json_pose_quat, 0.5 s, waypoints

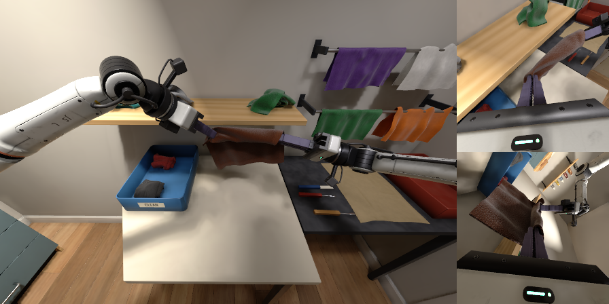R 568 -140 319, 34 94 10, -61 14 78, 3. L 572 55 329, 52 -48 -71, -67 -74 0, 4. Base. Head 0 38. Camera 156 0 575, 79 0 -61, 0 -100 0
{"right": {"position": [0.568, -0.140, 0.319], "rotation": [0.363, -0.110, 0.662, 0.646], "gripper": 0.003}, "left": {"position": [0.572, 0.055, 0.329], "rotation": [0.139, 0.862, -0.333, 0.356], "gripper": 0.004}, "base": [0.000, 0.000, 0.000], "head": [-0.002, 0.659]}

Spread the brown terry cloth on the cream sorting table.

{"right": {"position": [0.566, -0.138, 0.319], "rotation": [0.296, 0.026, 0.650, 0.700], "gripper": 0.001}, "left": {"rotation": [0.140, 0.862, -0.334, 0.355], "gripper": 0.003}}
